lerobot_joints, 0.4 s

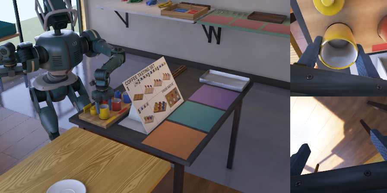R joints 132 88 -99 125 -68 116 -123, 284 -374 213, -1 -1 -100, 25 97 -1, 110. L joints 90 3 -88 56 89 -92 50, 558 -3 73, 0 0 -100, 6 100 0, 58. Torso joints 241. Base. Camera 1982 -775 1007, -71 52 -47, 59 80 0
{"right_j1.pos": 131.9, "right_j2.pos": 88.0, "right_j3.pos": -98.8, "right_j4.pos": 125.2, "right_j5.pos": -68.3, "right_j6.pos": 116.2, "right_j7.pos": -123.2, "right_grip.pos": 100, "left_j1.pos": 90.4, "left_j2.pos": 2.6, "left_j3.pos": -87.6, "left_j4.pos": 55.5, "left_j5.pos": 88.8, "left_j6.pos": -92.5, "left_j7.pos": 49.6, "left_grip.pos": 52, "t1.pos": 241.4, "forward.pos": 0.0, "left.pos": 0.0, "turn_left.pos": 0.0}

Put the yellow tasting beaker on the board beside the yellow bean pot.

{"right_j1.pos": 132.0, "right_j2.pos": 88.0, "right_j3.pos": -98.8, "right_j4.pos": 125.2, "right_j5.pos": -68.3, "right_j6.pos": 116.2, "right_j7.pos": -123.2, "right_grip.pos": 100, "left_j1.pos": 89.2, "left_j2.pos": 2.6, "left_j3.pos": -87.9, "left_j4.pos": 55.4, "left_j5.pos": 88.0, "left_j6.pos": -91.4, "left_j7.pos": 49.6, "left_grip.pos": 48, "t1.pos": 241.4, "forward.pos": 0.1, "left.pos": 0.1, "turn_left.pos": 0.0}
